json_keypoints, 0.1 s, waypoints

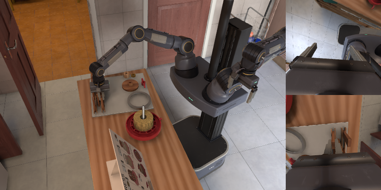R 650 -229 118, 0 0 -100, 94 -35 0, 10. L 180 360 404, 0 0 -100, 0 -100 0, 110. Base. Camera 1014 874 1233, -37 -62 -69, -85 52 0
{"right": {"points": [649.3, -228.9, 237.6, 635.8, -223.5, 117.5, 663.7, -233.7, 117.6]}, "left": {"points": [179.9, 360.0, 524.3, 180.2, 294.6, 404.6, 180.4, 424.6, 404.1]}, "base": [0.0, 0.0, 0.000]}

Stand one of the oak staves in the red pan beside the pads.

{"right": {"points": [650.3, -229.0, 251.7, 640.5, -225.6, 131.7, 659.5, -232.5, 131.7]}, "left": {"points": [180.6, 359.9, 524.2, 180.5, 294.9, 404.2, 180.5, 424.9, 404.2]}, "base": [0.7, 0.5, 0.000]}
